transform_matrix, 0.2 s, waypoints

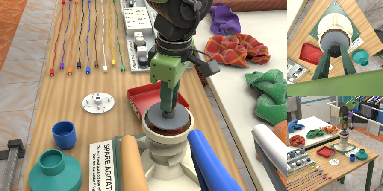R 839 -119 216, 0 0 -100, -88 -48 0, 29. Camera 480 -495 665, 47 61 -64, 79 -61 1
matrix: 0.479 -0.878 -0.003 0.839 -0.878 -0.479 0.002 -0.119 -0.003 0.002 -1.000 0.216; gripper: 0.029

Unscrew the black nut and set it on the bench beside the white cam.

matrix: 0.917 -0.398 -0.003 0.840 -0.398 -0.917 0.000 -0.120 -0.003 0.001 -1.000 0.219; gripper: 0.024
